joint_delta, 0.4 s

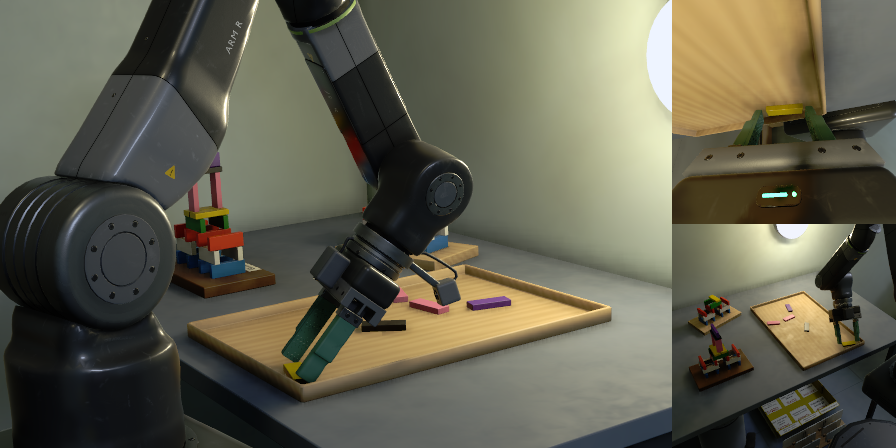R joints -7 43 106 21 68 17, 316 45 824, -58 26 -77, -42 -91 0, 60. Torso joints 415. Camera -334 -836 1194, 61 76 -20, 77 -63 -5

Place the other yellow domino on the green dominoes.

R500503498500499500486
